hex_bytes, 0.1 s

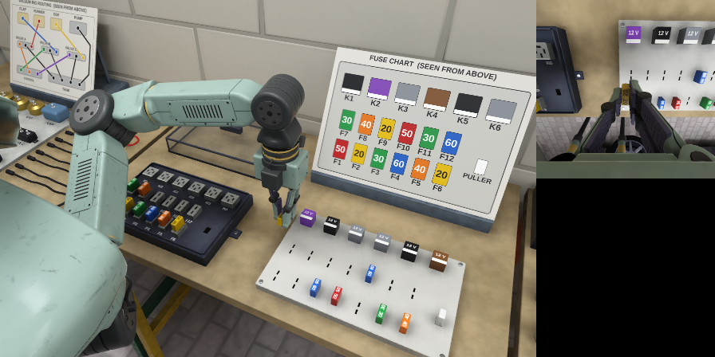R 1 566 551, 1 100 0, 89 -1 -46, 11. Base. Camera 675, -3 65 76, 100 5 0

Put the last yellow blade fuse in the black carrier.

8036D17F5800800800FFA800800800
